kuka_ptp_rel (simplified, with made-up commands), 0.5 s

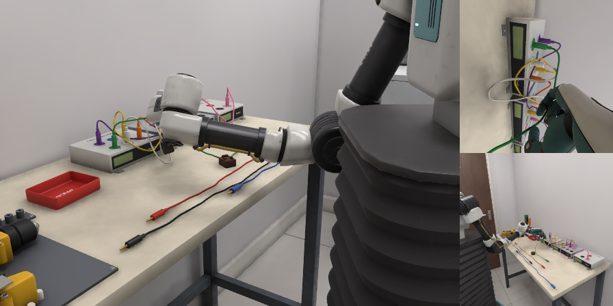R joints 17 7 85 -55 -75 2, 474 -442 90, -29 -79 -53, 93 -36 2, 10, tips 18 29 106, 18 65 108, 7 43 74, -10 40 66, -21 39 60. Torso joints 362. Base. Camera 296 606 390, 5 -94 -33, -100 -5 -1

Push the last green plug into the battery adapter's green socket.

PTP_REL {A1 0.17, A2 -0.26, A3 -0.22, A4 -0.35, A5 0.01, A6 -0.03}
SET_base({forward -49.1, left -84.6, turn_left 0.08})
